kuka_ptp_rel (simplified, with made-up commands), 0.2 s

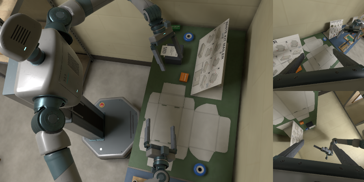R joints 43 69 -65 105 -29 51 -60, 502 -221 349, 4 96 -26, -80 19 58, 128. L joints 57 49 -58 120 79 -57 25, 585 92 395, 28 -69 -67, -67 -64 38, 128. Torso joints 912. Camera 573 -472 1483, -15 36 -92, 98 -3 -17

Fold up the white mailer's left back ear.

R: PTP_REL {A1 -5.47, A2 -0.98, A3 1.47, A4 0.37, A5 8.29, A6 -8.47, A7 2.05}
L: PTP_REL {A1 -4.39, A2 -0.22, A3 -0.54, A4 -0.62, A5 -6.13, A6 5.39, A7 -2.00}
